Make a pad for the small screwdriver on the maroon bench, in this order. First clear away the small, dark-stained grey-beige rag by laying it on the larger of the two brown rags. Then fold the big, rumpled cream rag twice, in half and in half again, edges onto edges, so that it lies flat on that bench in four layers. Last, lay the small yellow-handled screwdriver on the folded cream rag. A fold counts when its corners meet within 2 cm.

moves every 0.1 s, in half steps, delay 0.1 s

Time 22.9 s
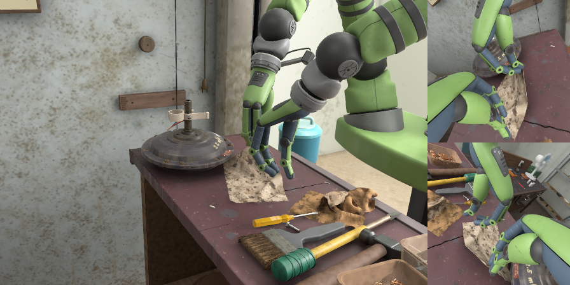C522 R526593480505600508446509416000t515536646i523546644m506546645e581483564 L535597450507600496585492449018t515475647i523442644m506443643e635495433

L500554504500514500500
L502544504
hold
L501512502
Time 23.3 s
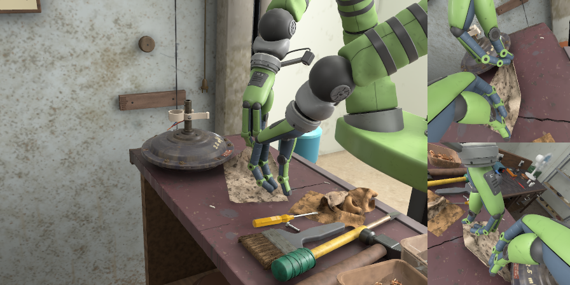C522 R526593479505600508446509416000t515536646i523546644m506546645e581483564 L534606450507600495580491441018t515475647i523442644m506443643e631501429

hold
R501498502
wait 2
Lt500495500i500505500m500505500
hold
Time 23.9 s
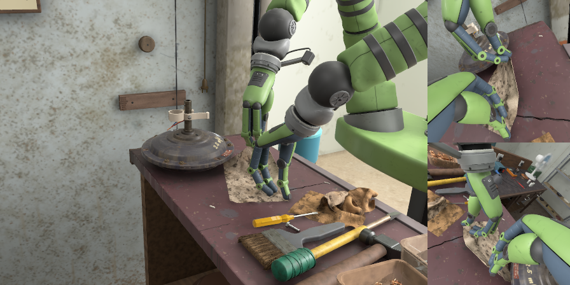C522 R526593479505600508446509416000t515536646i523546644m506546645e581483564 L534607451507600495580492440018t515476646i523443644m506443643e630501429

Lt500495500i500505500
L503500501t500495499i500505500m500505500
Li500505500
Lt500495499i500505500m500505500
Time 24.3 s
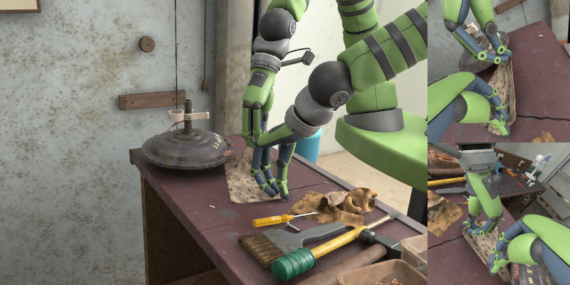C522 R526593479505600508446509416000t515536646i523546644m506546645e581483564 L534607451507600495580492440006t515470646i523450644m506449644e630501429

Lt500495499i500505500m500505500
Lt500495499i500505500m500505500
Lt500499500i499506500m500505500
Li499502499m500506499
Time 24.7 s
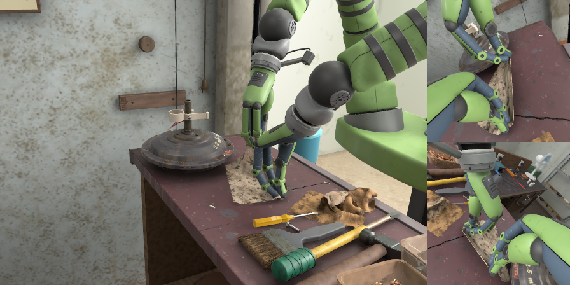C522 R526593479505600508446509416000t515536646i523546644m506546645e581483564 L534607451507600495580492440000t515466646i524454645m507454644e630501429

Lt500496500i498504498m499502499
Lt501490499i498505497m499502498
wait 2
L502490499
L502472499500498500500
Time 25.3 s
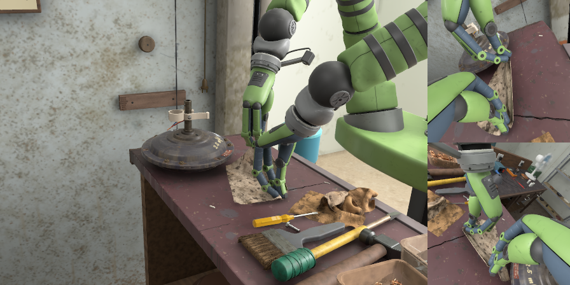C522 R526593479505600508446509416000t515536646i523546644m506546645e581483564 L534607451507600495580492440000t515466646i523455644m506455644e630501429

L504450498502490499500
L505434497504480500500
L509434495508470498500
L510444493508466498500
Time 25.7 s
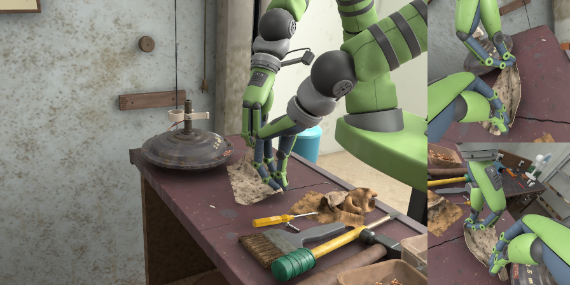C522 R526593479505600508446509416000t515536646i523546644m506546645e581483564 L535601450508600497582492444000t515466646i523455644m506454644e633498431

L508458494508468498500
L506468495506474499500
L505478497504482498500
hold
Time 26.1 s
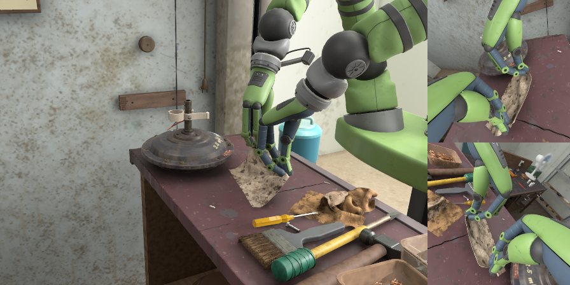C522 R526593479505600508446509416000t515536646i523546644m506546645e581483564 L536594449509600503591493459000t515466646i523455644m506454644e638493434

hold
hold
hold
R499478494496502497500 L502478490503494501500
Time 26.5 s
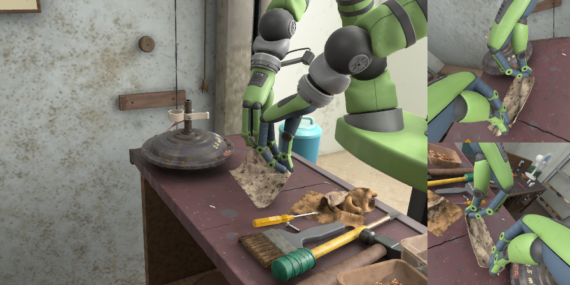C522 R526593479505600508446509416000t515536646i523546644m506546645e581483564 L536592449509600504593493463000t515466646i523455644m506454644e638492435

R496456484492504493500 L503456480506488499500
R492432472489506488500 L503432467508480498500
R488426468485508485500 L503426462510476497500
R478456466488506486500 L490456460508476498500
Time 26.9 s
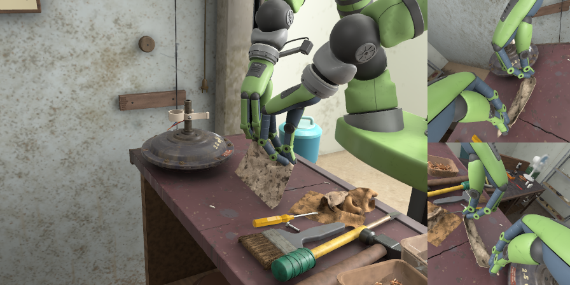C522 R526586476509600504445508417000t515536646i523546644m506546645e580483566 L536586446509599508595493469000t515466646i523455644m506454644e641491436

R467496467490506489500 L478496462508482498500
R455538469 L460538467504488498500
R445560472 L449560470
R437566474 L437566474
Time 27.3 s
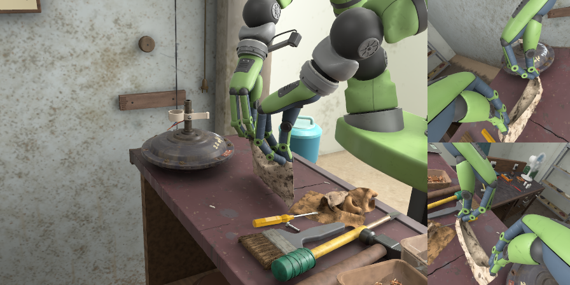C522 R520585470515599498443507418000t515536646i523546644m506546645e575486565 L532585439510599512597493479000t515466646i523455644m506454644e640492435

R431562475497500499500 L432562474
R430556473 L431556475
R431546475 L432546474
R442536479 L442536479
